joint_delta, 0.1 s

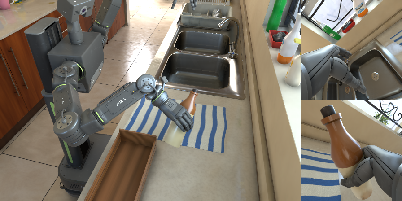R joints 81 67 -60 106 50 -80 74, 591 -360 119, 34 12 -93, 79 -57 22, 54, tips 13 5 104, 17 71 105, 3 73 105, -11 74 102, -23 71 91. L joints 157 17 -136 62 133 -77 27, 548 156 373, 0 0 -100, -100 0 0, 81, tips 13 10 103, 18 -89 104, 3 -90 105, -11 -90 102, -24 -88 86. Torso joints 602. Base. Camera 568 -995 723, -12 77 -63, 99 15 0

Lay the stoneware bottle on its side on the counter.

R654465320496542475458485t501519499i500494500m501496499r500498500l500499500 L500499501495500497498500 T498 B500500500
